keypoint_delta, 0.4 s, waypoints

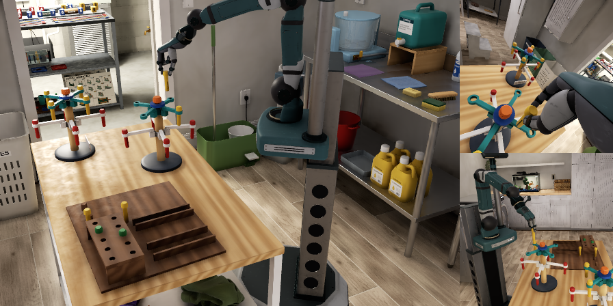R -246 594 1842, -9 98 -20, -88 1 47, 9, tips 15 29 124, 15 62 126, 6 44 63. Base. Camera 978, 0 46 89, 100 0 0

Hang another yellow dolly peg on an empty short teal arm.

R507537554486500506504500502t501508498i501492498m500500500 B500500500
